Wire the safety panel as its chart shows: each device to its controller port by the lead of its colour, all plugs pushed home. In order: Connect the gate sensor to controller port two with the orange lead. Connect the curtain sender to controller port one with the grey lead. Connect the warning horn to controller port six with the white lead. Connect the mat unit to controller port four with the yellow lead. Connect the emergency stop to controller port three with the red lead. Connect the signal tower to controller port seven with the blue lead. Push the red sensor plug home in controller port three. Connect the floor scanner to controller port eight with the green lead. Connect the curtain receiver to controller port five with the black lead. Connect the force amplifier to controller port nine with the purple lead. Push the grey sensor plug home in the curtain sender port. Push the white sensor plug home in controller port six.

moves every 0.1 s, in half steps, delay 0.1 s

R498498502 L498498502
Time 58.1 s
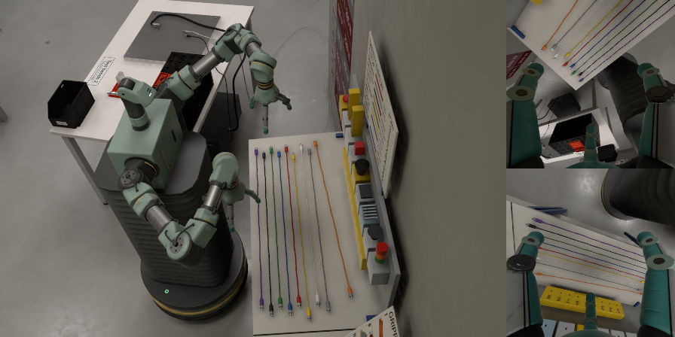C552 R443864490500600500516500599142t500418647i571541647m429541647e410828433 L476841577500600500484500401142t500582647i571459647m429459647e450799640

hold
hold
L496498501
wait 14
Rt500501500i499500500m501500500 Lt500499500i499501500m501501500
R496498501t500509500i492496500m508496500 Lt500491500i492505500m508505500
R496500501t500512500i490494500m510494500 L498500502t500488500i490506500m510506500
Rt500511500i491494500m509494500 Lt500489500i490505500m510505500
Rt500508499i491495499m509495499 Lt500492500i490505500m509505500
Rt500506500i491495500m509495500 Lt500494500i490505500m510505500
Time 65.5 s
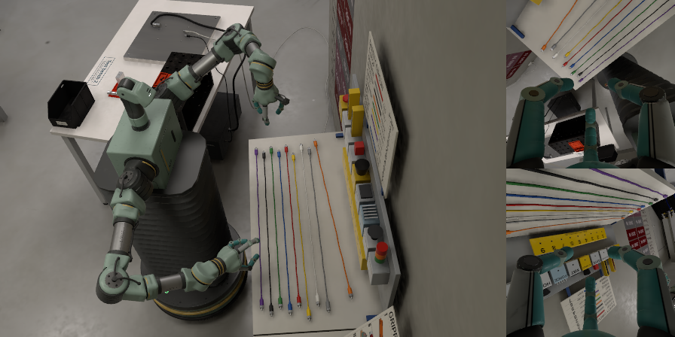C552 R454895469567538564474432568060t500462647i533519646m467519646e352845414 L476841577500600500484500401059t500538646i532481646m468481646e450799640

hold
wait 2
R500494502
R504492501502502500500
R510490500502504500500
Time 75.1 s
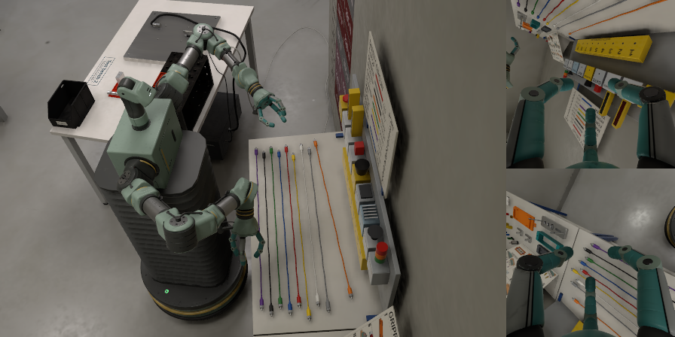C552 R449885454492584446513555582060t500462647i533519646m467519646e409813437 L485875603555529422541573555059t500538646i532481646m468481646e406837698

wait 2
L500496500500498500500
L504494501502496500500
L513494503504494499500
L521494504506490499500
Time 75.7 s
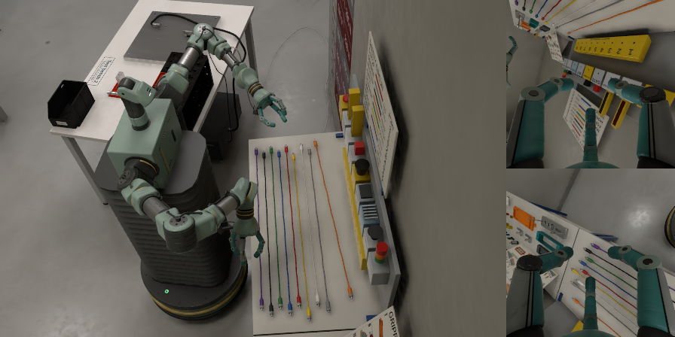C552 R449885454492584446513555582060t500462647i533519646m467519646e409813437 L486875603557529423540572556059t500538646i532481646m468481646e407836698

L530496506508486500500
L536498507512482499500e530480486
L541498510516478501500e533478483
L543502511518476500500
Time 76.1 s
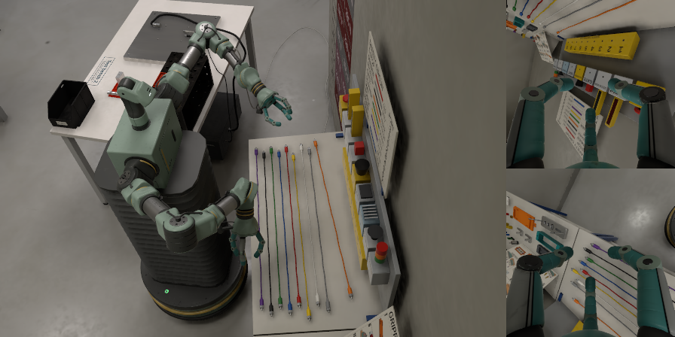C552 R450885454492583446513555582060t500462647i533519646m467519646e409813437 L493875605564534431534568565059t500538646i532481646m468481646e411833696

L544504513523474501500
L544510515528474504500e544470474
L543512518532474506500e552466465
L537518519537474509500e552470465
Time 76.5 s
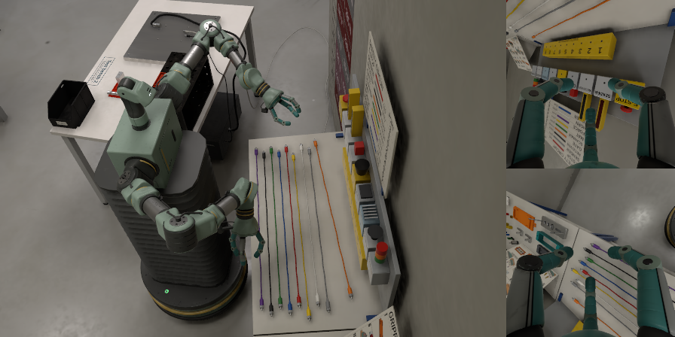C552 R449885454492584446513555582060t500462647i533519646m467519646e409813437 L501878608572545448521558579059t500538646i532481646m468481646e418828692

L529520520541474510500e555468460
L517526523546476515500e556470455
L507526523548478516500e557464449
L497526523553482519500e556466447
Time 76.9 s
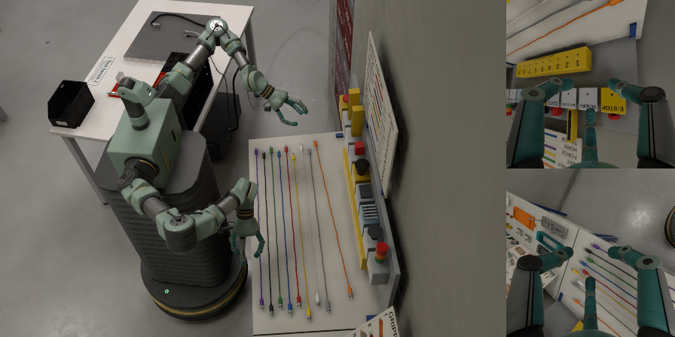C552 R450885454492583446513555582060t500462647i533519646m467519646e409813437 L506883613574561473505536593059t500538646i532481646m468481646e426823685

L488522521558486523500e557468443
L478520521561490526500e557472441
L468516523561492528500e555474439
L460510525560496530500e550474438
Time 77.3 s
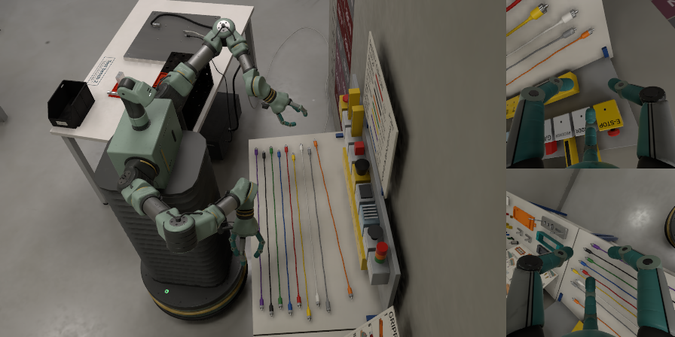C552 R450885454491584446513555582060t500462647i533519646m467519646e409813437 L503887618565576503495501600059t500538646i532481646m468481646e435818676

L454504526558498533500e545478441
L450500527555500535500e541484442
L449496527549498539500e535490452
L450492527543498538500e530496459
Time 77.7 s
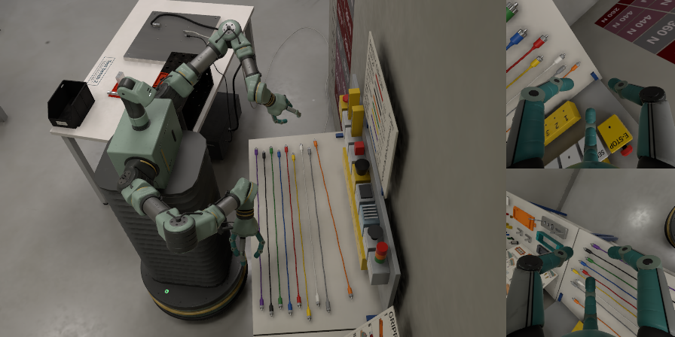C552 R449885454492584446513555583060t500462647i533519646m467519646e409813437 L494889623548583530499467594059t500538646i532481646m468481646e442814667

L453490528535496538500e522496469
L453490528528496535500e517498476
L456490526522494534500e513500483
L460490523517492531500e511502485
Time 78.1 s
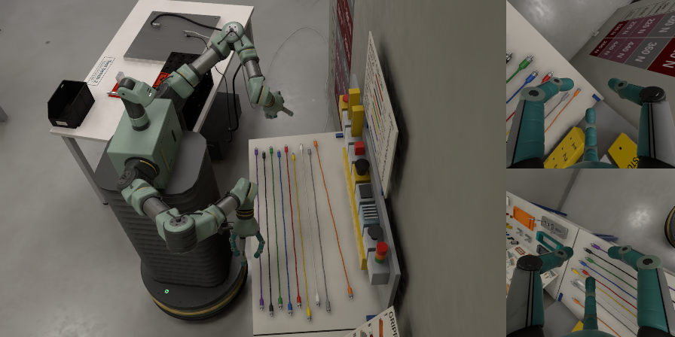C552 R450885454492584446513555583060t500462647i533519646m467519646e409813437 L485887629528584546506450586059t500538646i532481646m468481646e445813663

L465490518512492528500e510504488
L470490514509494523500e507504492
L474490512506496519500e505502493
L479492508505498515500e505504495
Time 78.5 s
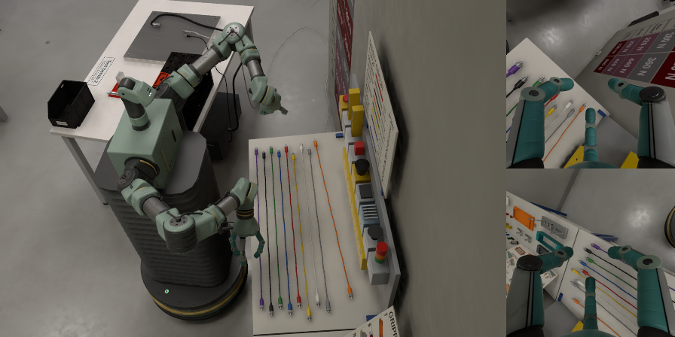C552 R450885454492584446513555583060t500462647i533519646m467519646e409813437 L480886632514584552511446583059t500538646i532481646m468481646e445814662

L485494505504498511500
L490494502
hold
hold
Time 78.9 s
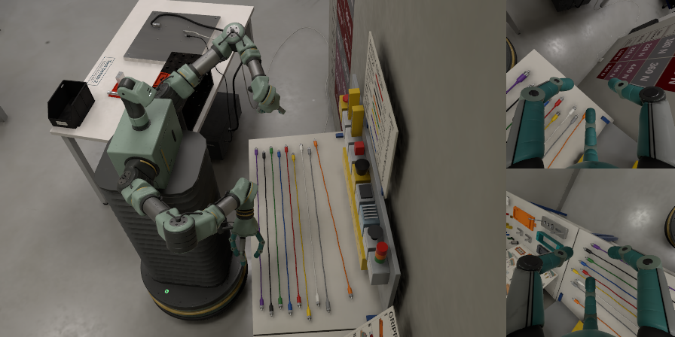C552 R449885454492584446513555583060t500462647i533519646m467519646e409813437 L478885632509584554513445583059t500538646i532481646m468481646e445813662

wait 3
L498500502
hold
hold
L498498500
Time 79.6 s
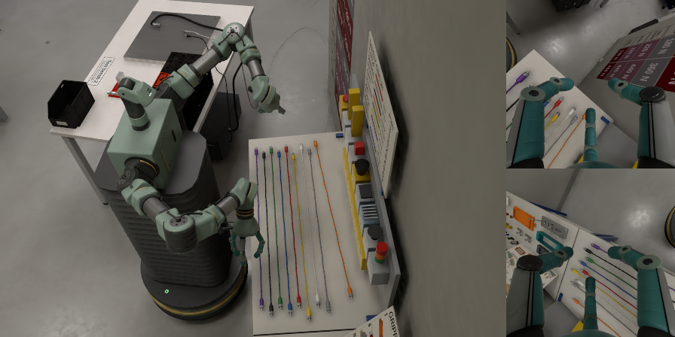C552 R449885454492584446513555583060t500462647i533519646m467519646e409813437 L478886633509584554513445583059t500538646i532481646m468481646e445814662

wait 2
B501499501
B506492505
B513480512
B522468521
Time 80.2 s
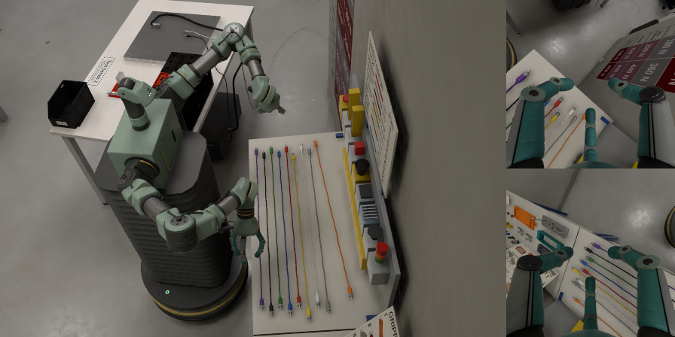C552 R452884454493583445512556582060t500462647i533519646m467519646e413813434 L478886632508584554512446583059t500538646i532481646m468481646e446814659

B530458527
B535451531
B537448533
B536449533
